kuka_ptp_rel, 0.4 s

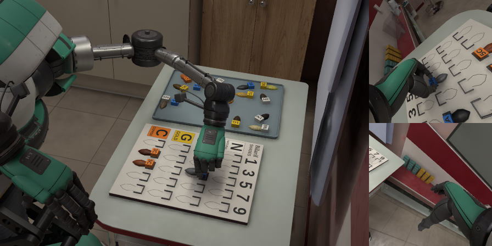R joints 142 82 -74 113 -84 104 -148, 420 -350 328, 0 0 -100, 100 0 0, 96, tips 15 -12 123, 21 106 124, 4 106 125, -13 107 122, -28 104 102. L joints 100 41 -81 84 109 -74 -51, 572 113 37, -1 11 -99, 0 99 11, 9, tips 15 -30 124, 15 -63 125, 7 -45 62, -10 -42 56, -22 -42 51. Torso joints 137. Base. Camera 752 -830 950, -19 76 -62, 97 26 2

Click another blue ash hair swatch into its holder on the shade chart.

L: PTP_REL {A1 -0.94, A2 0.12, A3 0.44, A4 0.09, A5 0.23, A6 0.95, A7 -0.51}
L: GRIP(0.0)
